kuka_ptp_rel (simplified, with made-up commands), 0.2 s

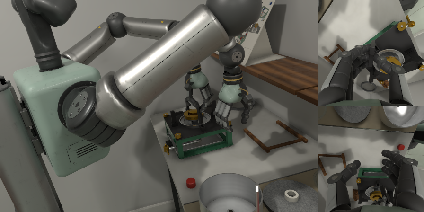R joints 130 35 -129 106 -67 26 -9, 524 -222 1022, 0 0 -100, -96 27 1, 51, tips 0 -35 145, 23 33 146, 0 34 147, -23 33 147. L joints 116 7 -109 87 -70 25 106, 547 -31 1024, 4 -8 -100, -41 91 -9, 4, tips 0 12 144, 23 -9 147, 0 -9 146, -23 -10 146. Torso joints 719. Base. Camera -71 -751 1448, 47 80 -38, 81 -56 -17

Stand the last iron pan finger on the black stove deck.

R: PTP_REL {A1 0.11, A2 -0.01, A3 0.04, A4 0.00, A5 -0.08, A6 0.11, A7 -0.01}
R: GRIP(51.6)
L: PTP_REL {A1 -0.76, A2 -0.05, A3 0.30, A4 -0.01, A5 0.47, A6 -0.54, A7 18.35}
L: GRIP(0.0)
SET_torso({t1 -1.0})
